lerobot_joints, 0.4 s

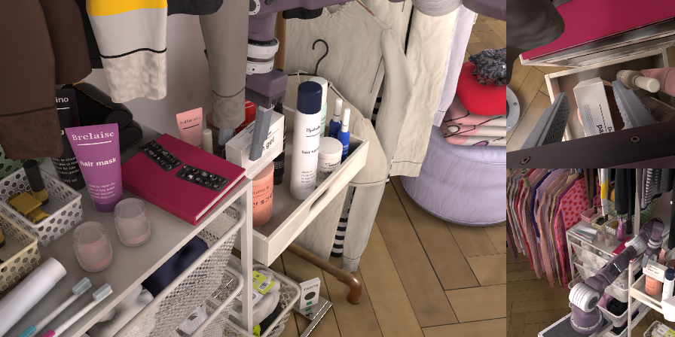R joints -10 84 44 35 -36 65 -71, 663 210 206, -2 21 -98, 98 20 3, 56. Camera 82 695 798, 57 -50 -65, -66 -75 0
{"j1.pos": -9.8, "j2.pos": 84.3, "j3.pos": 44.3, "j4.pos": 35.1, "j5.pos": -35.7, "j6.pos": 64.9, "j7.pos": -71.0, "grip.pos": 51}

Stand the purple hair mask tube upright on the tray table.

{"j1.pos": -7.3, "j2.pos": 76.9, "j3.pos": 41.8, "j4.pos": 47.4, "j5.pos": -33.0, "j6.pos": 60.8, "j7.pos": -66.6, "grip.pos": 51}
